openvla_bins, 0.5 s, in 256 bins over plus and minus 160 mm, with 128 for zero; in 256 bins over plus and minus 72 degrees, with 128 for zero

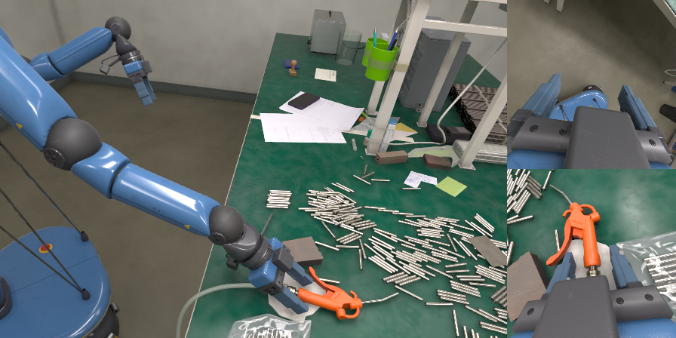R 100 256 696, 70 67 25, -27 57 -78, 56. L -344 -230 1113, 31 88 36, 16 33 -93, 94. Camera 641, 7 -79 -61

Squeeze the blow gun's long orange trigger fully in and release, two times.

127 128 128 128 128 128 43 128 128 128 128 128 128 255
